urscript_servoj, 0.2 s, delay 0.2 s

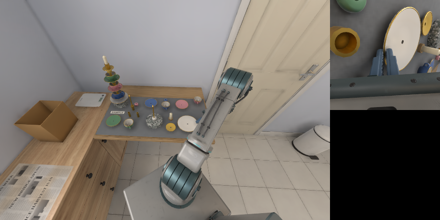R joints 68 53 -2 96 35 70 -68, 315 -364 853, 31 64 -70, 30 64 71, 6. Torso joints 543. Base. Head -31 48. Camera -9 109 1553, 58 -35 -74, -52 -86 0
servoj([1.1929, 0.9290, -0.0365, 1.6714, 0.6035, 1.2260, -1.1875])
rq_move(242)
set_torso([0.543])
set_base([0.000, 0.000, 0.0000])
set_head([-0.5413, 0.8308])

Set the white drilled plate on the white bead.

servoj([1.2259, 0.9498, -0.0170, 1.6215, 0.6081, 1.3486, -1.1756])
rq_move(255)
set_base([0.000, 0.000, -0.0003])
set_head([-0.5392, 0.8311])
